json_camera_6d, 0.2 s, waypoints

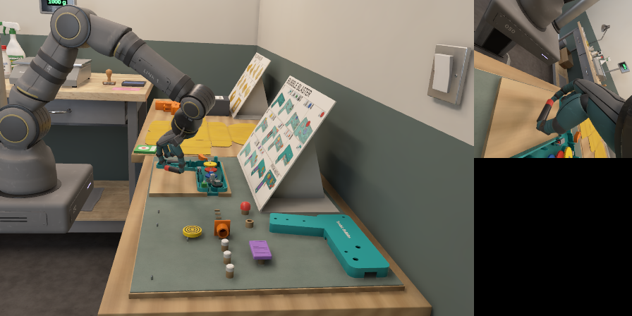R -164 21 1140, 9 86 49, -83 -21 53, 29, tips 13 11 105, 13 68 105, 5 38 53. Base. Camera 442, 5 -95 -30
{"arm": {"position": [-0.164, 0.021, 1.140], "rotation": [-0.557, 0.456, -0.694, -0.825, -0.209, 0.525], "gripper": 0.029, "thumb": [0.013, 0.011, 0.105], "index": [0.013, 0.068, 0.105], "middle": [0.005, 0.038, 0.053]}, "base": [0.000, 0.000, 0.000]}

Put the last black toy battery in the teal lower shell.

{"arm": {"position": [-0.172, -0.002, 1.218], "rotation": [-0.251, 0.520, -0.816, -0.968, -0.121, 0.221], "gripper": 0.013, "thumb": [0.013, 0.023, 0.103], "index": [0.014, 0.056, 0.104], "middle": [0.005, 0.038, 0.053]}, "base": [0.000, 0.000, 0.000]}
